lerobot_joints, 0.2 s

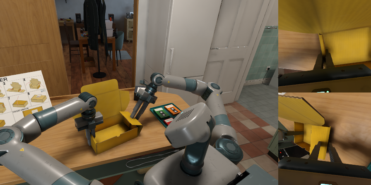R joints 101 45 -83 108 -62 72 -120, 557 -95 982, -2 56 -83, 4 -83 -56, 34. L joints 110 40 -97 112 -75 90 -106, 544 179 921, 1 1 -100, 4 -100 -1, 9. Torso joints 543. Base. Camera -177 358 1631, 73 -47 -49, -52 -85 5
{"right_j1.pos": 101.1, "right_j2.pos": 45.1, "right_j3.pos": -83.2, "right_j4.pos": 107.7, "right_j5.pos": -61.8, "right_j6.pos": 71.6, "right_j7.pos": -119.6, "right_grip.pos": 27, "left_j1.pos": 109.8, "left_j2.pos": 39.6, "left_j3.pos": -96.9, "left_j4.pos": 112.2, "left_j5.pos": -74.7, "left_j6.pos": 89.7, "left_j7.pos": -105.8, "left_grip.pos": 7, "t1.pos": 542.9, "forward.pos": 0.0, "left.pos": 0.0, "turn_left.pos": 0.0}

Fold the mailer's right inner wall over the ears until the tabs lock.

{"right_j1.pos": 101.4, "right_j2.pos": 41.3, "right_j3.pos": -83.7, "right_j4.pos": 107.7, "right_j5.pos": -63.6, "right_j6.pos": 70.4, "right_j7.pos": -116.0, "right_grip.pos": 27, "left_j1.pos": 109.2, "left_j2.pos": 39.5, "left_j3.pos": -97.1, "left_j4.pos": 112.0, "left_j5.pos": -74.7, "left_j6.pos": 89.4, "left_j7.pos": -106.4, "left_grip.pos": 5, "t1.pos": 542.4, "forward.pos": -0.1, "left.pos": 0.1, "turn_left.pos": 0.0}
